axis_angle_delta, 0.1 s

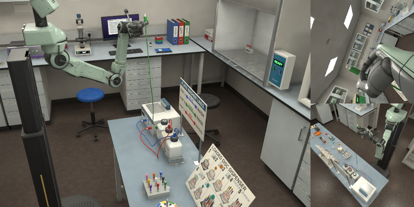R 588 -99 859, 72 -64 27, -64 -76 -11, 0, tips 22 44 129, 25 63 131, 9 54 76, -13 52 68. Base. Camera 139 -1668 1208, 27 84 -46, 95 -30 1

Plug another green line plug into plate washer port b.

position: 0.0 0.0 0.0; rotation: 0.16 0.56 0.81 0.2; thumb: 0.1 0.7 -0.3; index: 0.1 -0.6 -0.4; middle: 0.0 0.0 0.0; ring: 0.0 0.0 0.0
base: -2.1 0.0 0.0
